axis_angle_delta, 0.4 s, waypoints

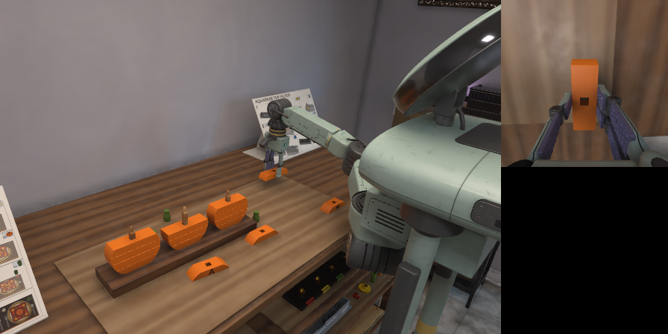R 790 -313 64, 0 0 -100, 100 -3 0, 37. Base. Camera -35 686 654, 63 -66 -41, -71 -71 6

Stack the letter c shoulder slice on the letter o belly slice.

position: -3.3 13.0 6.7; rotation: -0.61 0.57 0.54 0.1; gripper: 2.7
base: 0.0 0.0 0.0
